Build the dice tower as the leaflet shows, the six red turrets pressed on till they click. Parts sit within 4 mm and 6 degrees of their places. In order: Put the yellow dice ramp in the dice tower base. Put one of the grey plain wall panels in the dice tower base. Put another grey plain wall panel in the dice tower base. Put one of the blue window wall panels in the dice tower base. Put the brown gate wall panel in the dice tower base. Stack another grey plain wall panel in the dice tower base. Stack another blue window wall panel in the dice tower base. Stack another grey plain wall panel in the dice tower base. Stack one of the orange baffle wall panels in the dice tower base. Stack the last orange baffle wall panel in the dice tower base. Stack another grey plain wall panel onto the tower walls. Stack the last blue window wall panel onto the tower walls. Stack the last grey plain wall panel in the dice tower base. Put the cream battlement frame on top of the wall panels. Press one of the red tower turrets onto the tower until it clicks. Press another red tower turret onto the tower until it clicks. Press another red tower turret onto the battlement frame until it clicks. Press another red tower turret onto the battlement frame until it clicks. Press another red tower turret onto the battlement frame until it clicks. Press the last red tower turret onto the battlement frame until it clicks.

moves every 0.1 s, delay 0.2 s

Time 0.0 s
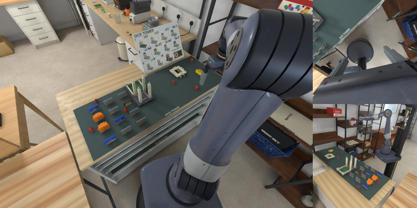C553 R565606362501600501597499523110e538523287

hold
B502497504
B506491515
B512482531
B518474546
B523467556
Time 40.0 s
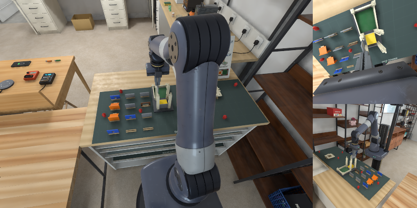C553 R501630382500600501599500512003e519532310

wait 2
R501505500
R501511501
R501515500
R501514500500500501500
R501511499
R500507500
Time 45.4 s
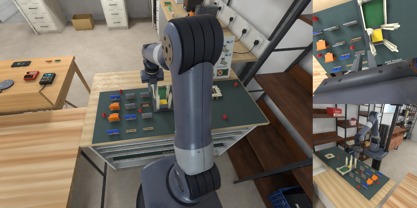C553 R492636375500600501597500524019e516532310

R459507466500462500500
R460510467499461500500
R461512467499462500500
R461514468499462501500
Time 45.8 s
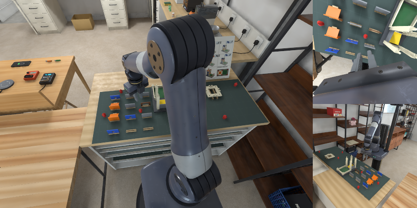C553 R474638360500600501570499571019e510530303

R461516467499461501500
R462518468500462501500
R462520468500465501500
R465523470500475500500
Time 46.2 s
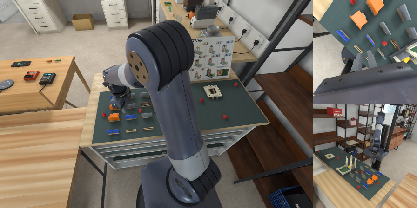C553 R457645346500600500520500598019e501532300

R468525473499486500500
R475525479499494501500
R485521487
R494515493
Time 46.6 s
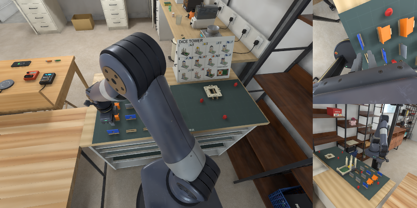C553 R442655334501600500487500599019e490536299

R498508497500500500500
R500503499
hold
hold
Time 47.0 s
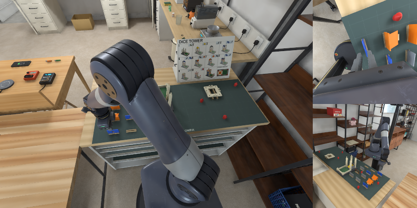C553 R438661331500600500487500599019e484540300

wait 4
R500505500
R499512500
R499518499501501500500
R500519499
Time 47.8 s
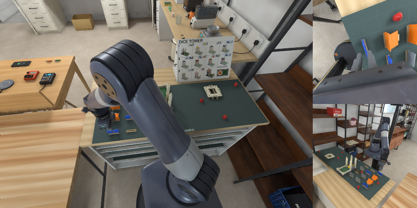C553 R438662332500600500487500599019e484541300

R501515500
R501508500
R501503500
hold
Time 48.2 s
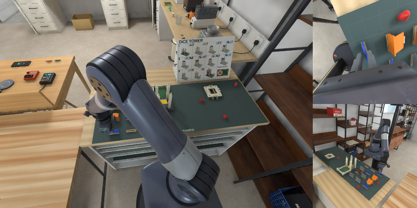C553 R438670331500600501487499599019e480545302

hold
R501499500500500500482
hold
hold
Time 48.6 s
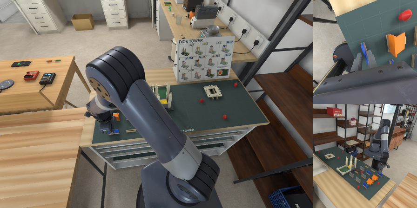C553 R438671331500600501487499599019e479545303

hold
hold
hold
hold
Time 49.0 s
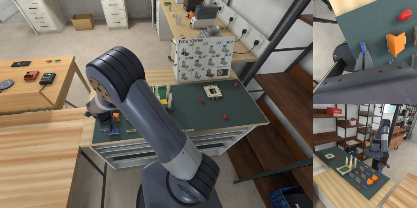C553 R438671332500600501487499599003e479545303

hold
R501493500
R503485501
R511474506500501500500
R520466512500504500500
R529465518500511500500
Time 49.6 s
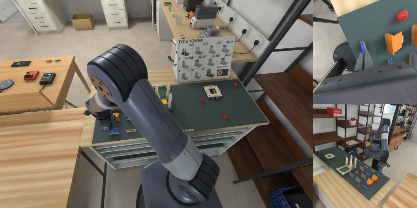C553 R439666332500600501488499599003e481543302

R534468522500518500500
R538471524500525500500
R541472525500530500500
R541475525500531500500
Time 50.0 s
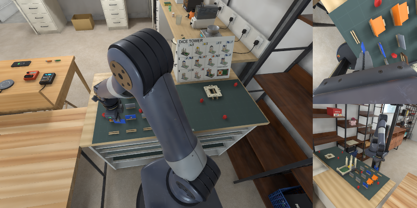C553 R451652340500600500508500600003e493535300

R542476527501532500500
R543478527501533499500
R542479526500532499500
R542480527500531500500
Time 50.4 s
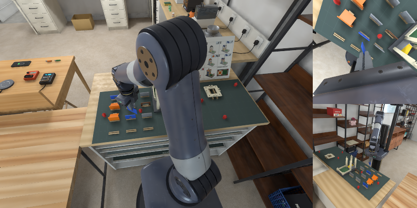C553 R469641352499600501553499585003e506530299

R544481528500532500500
R544482528500532500500
R544484528500531500500
R544486528500527499500
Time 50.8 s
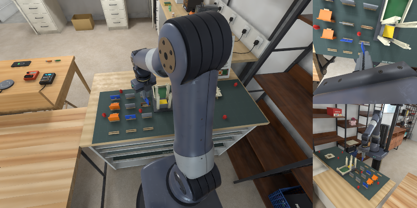C553 R487633364500600500586500550003e515528300

R544488528500523499500
R543491527501514500500
R541495526501506500500
R533502521
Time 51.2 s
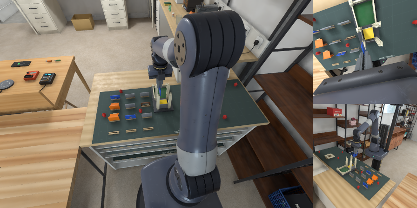C553 R506627376500600500599500515003e521528304

R523507514
R512508507
R505506502
hold
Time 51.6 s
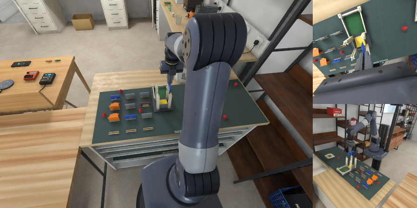C553 R518629384500600501599500512003e526531309

R500501499
hold
hold
hold
hold
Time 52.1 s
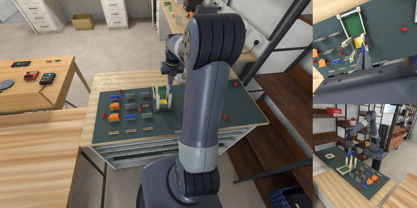C553 R519630384500600501599500512003e526532311

hold
R501503500498501500500
R500507500497501500500
R500512500
R500514500
R501512499
R501507499
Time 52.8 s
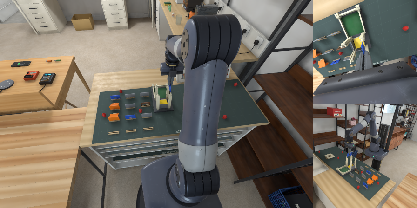C553 R519633385500600498599500511003e526533313

hold
hold
hold
R500506499500500500507
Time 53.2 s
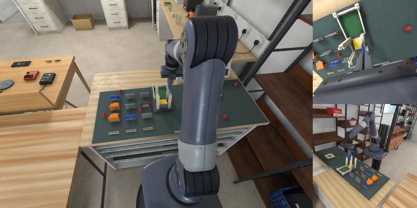C553 R519637385500600498599500511003e526534315

R500514499
R501521499500500498500
R501524499501500494500
R501525499502500490500
R501525500502500487507
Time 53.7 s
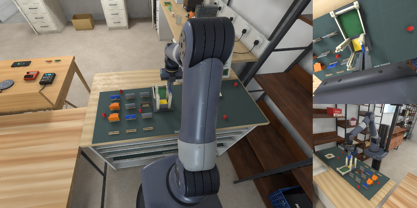C553 R519642385501600498599499511004e525536318

R501524500501500486500
R501524499501500486500
R501525499502500489507
R501526499501500492500
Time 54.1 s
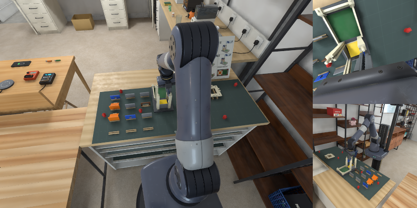C553 R519653385518598500598482511005e520540323

R501522499
R501517499
R502512499500501499500
R501507499
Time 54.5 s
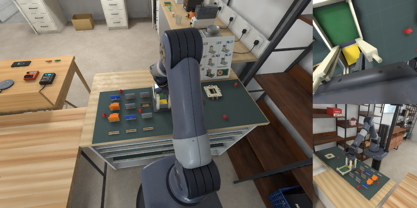C553 R519664385530595502595470511005e515546329

R501505499500500500500
hold
hold
R501505499499500501514
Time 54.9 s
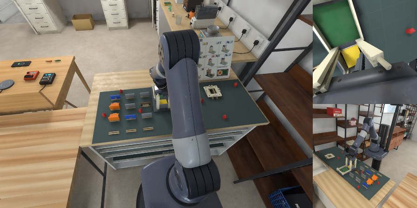C553 R519666385531595502595469511005e515548331

hold
hold
hold
hold
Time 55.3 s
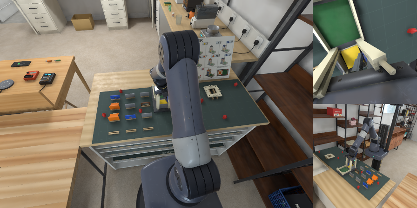C553 R519668385530595501595470511018e515549331

hold
R501492500
R500484500
R500475500500500502500
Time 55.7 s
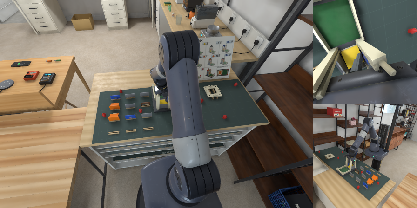C553 R519668385530595501595470511019e515549331

R500470499500500505500
R501469499499500509500
R500471499499500512500
R500471500499501514500
